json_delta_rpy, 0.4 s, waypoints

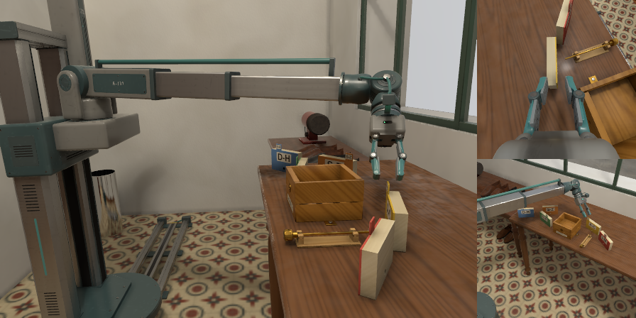R 894 -511 895, -21 -66 -72, -95 31 0, 31. Camera 596 -1184 1090, -2 97 -22, 100 1 -5

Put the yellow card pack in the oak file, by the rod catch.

{"arm": {"position": {"x": -5.7, "y": -18.0, "z": -18.2}, "rotation": {"roll": 0.0, "pitch": 0.0, "yaw": -0.3}}}
